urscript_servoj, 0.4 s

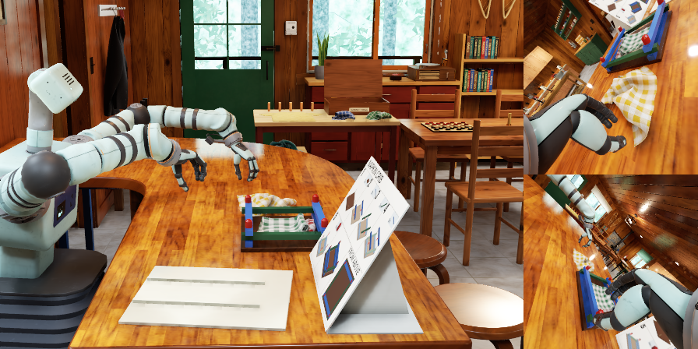R joints 109 83 -77 124 111 -41 28, 476 -93 1201, 21 29 -94, 56 75 35, 36, tips 13 15 105, 18 64 106, 3 64 105. L joints 89 91 -83 80 139 -62 -11, 578 433 1079, -1 -2 -100, -87 49 0, 24, tips 13 -21 104, 18 -57 105, 3 -58 105. Torso joints 263. Base. Camera 695 -1695 1626, -3 97 -24, 100 3 0
servoj([1.8960, 1.4561, -1.3461, 2.1559, 1.9355, -0.7104, 0.4951]) # right
rq_move(141) # right
set_thumb([0.013, 0.015, 0.105]) # right
set_index([0.018, 0.064, 0.106]) # right
set_middle([0.003, 0.064, 0.105]) # right
servoj([1.5536, 1.5904, -1.4527, 1.3968, 2.4256, -1.0784, -0.2005]) # left
rq_move(178) # left
set_thumb([0.013, -0.021, 0.104]) # left
set_index([0.018, -0.057, 0.105]) # left
set_middle([0.003, -0.058, 0.105]) # left
set_torso([0.263])
set_base([0.000, 0.000, 0.0000])

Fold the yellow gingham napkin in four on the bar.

servoj([1.8831, 1.4732, -1.3308, 2.1681, 1.9657, -0.7050, 0.4603]) # right
servoj([1.5513, 1.5886, -1.4632, 1.3819, 2.4442, -1.0835, -0.2394]) # left
set_thumb([0.012, -0.021, 0.105]) # left
set_middle([0.003, -0.059, 0.105]) # left
set_base([0.000, 0.000, -0.0002])
